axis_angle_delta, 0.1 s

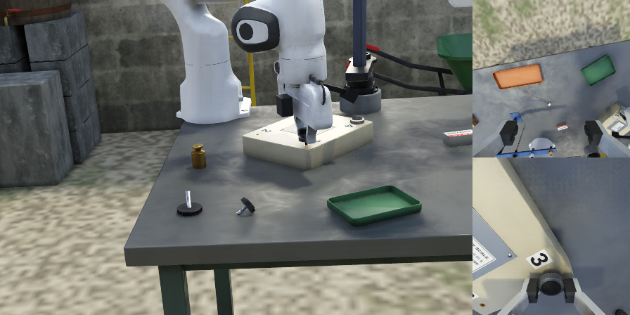R 397 -65 65, 0 0 -100, 87 50 0, 29. L 623 293 300, 0 0 -100, 0 -100 0, 80. Camera 1753 177 504, -91 -26 -33, -25 97 -8

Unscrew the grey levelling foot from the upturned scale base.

right position: 0.1 0.0 0.0; rotation: 0.00 0.00 1.00 26.0; gripper: 2.4
left position: 0.0 0.0 0.0
